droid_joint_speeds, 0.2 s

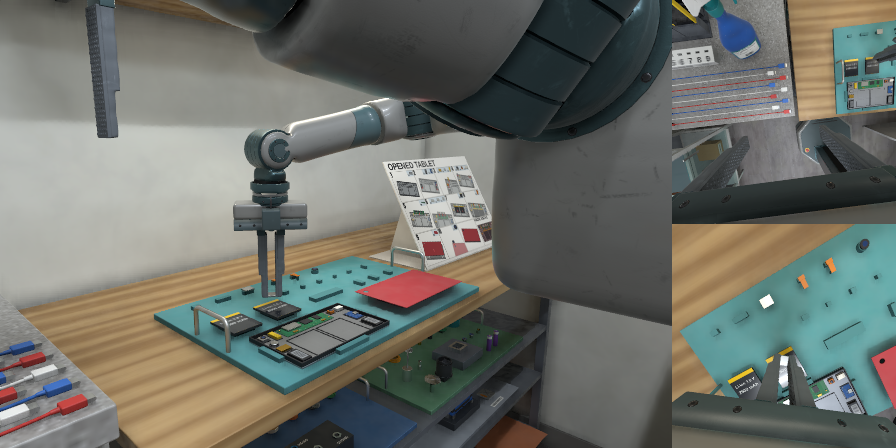R joints 87 20 -101 96 85 -78 -64, 600 -45 54, 1 0 -100, -63 -77 -1, 14. L joints 123 67 -95 122 -65 104 -122, 439 366 349, 0 0 -100, 0 -100 0, 128. Torso joints 693. Base. Camera -35 497 345, 65 -74 -20, -75 -66 0

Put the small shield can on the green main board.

[0.00, 0.22, -0.11, 0.80, -0.19, 0.02, -0.94, 0.91, 0.00, 0.00, 0.00, 0.00, 0.00, 0.00, 0.00, 0.00, 0.001, 0.000, 0.000, 0.00]
